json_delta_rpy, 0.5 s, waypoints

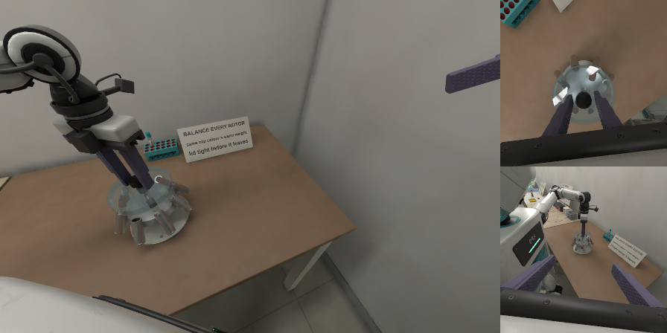R 369 -179 415, -4 87 -48, 100 0 -8, 128. L 340 354 170, 0 0 -100, 6 -100 0, 47. Base. Camera 150 21 474, 70 18 -69, 25 -97 0

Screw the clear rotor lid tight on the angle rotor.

{"right": {"position": {"x": 0.1, "y": 0.0, "z": 0.1}}, "left": {"position": {"x": -0.2, "y": 0.0, "z": 8.7}, "rotation": {"roll": 0.0, "pitch": 0.0, "yaw": -0.5}, "grip": 0.42}, "base": {"forward": 0.1, "left": 0.0, "turn_left": 0.0}}
